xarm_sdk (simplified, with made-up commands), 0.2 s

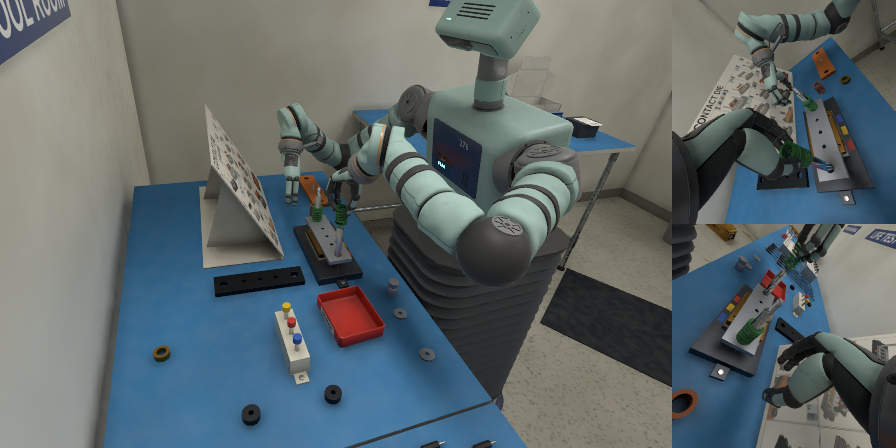R 447 -195 99, 1 0 -100, 32 95 0, 38, tips 13 14 104, 18 65 106, 3 64 106. L 394 22 183, 1 -1 -100, -43 90 -1, 18, tips 12 -23 104, 18 -55 105, 3 -54 105. Base. Camera 697 722 619, -32 -78 -53, -94 34 7
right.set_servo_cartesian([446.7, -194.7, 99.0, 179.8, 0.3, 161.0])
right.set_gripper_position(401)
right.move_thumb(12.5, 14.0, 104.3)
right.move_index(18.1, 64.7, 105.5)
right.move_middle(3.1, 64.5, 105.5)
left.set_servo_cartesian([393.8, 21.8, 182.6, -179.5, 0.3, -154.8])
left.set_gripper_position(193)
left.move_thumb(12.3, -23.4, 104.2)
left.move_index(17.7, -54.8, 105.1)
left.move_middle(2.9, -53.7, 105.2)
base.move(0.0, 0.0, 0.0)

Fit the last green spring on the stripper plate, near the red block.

right.set_servo_cartesian([446.8, -194.8, 99.0, 179.8, 0.3, 161.0])
right.set_gripper_position(403)
right.move_thumb(12.7, 13.7, 105.1)
right.move_index(18.1, 64.8, 105.5)
right.move_middle(3.2, 64.5, 105.5)
left.set_servo_cartesian([393.9, 21.4, 151.2, -179.3, 0.4, -154.9])
left.set_gripper_position(35)
left.move_thumb(14.4, -42.7, 98.0)
left.move_index(17.1, -41.4, 100.8)
left.move_middle(3.4, -48.1, 103.1)
